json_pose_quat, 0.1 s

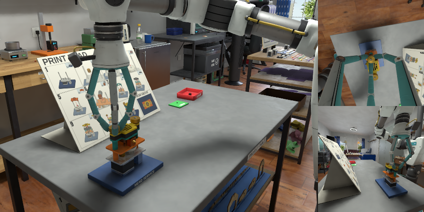R 440 268 142, 0 -1 -100, 84 -55 0, 20, tips 0 -17 199, 15 8 199, -13 7 199. Base. Camera -46 624 415, 65 -68 -34, -72 -69 0
{"arm": {"position": [0.440, 0.268, 0.142], "rotation": [0.002, 0.880, 0.474, -0.001], "gripper": 0.020, "thumb": [0.000, -0.017, 0.199], "index": [0.015, 0.008, 0.199], "middle": [-0.013, 0.007, 0.199]}, "base": [0.000, 0.000, 0.000]}

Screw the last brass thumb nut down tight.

{"arm": {"position": [0.439, 0.268, 0.143], "rotation": [0.002, 0.987, 0.162, -0.002], "gripper": 0.005, "thumb": [0.000, -0.002, 0.194], "index": [-0.006, -0.002, 0.191], "middle": [0.006, -0.004, 0.191]}}
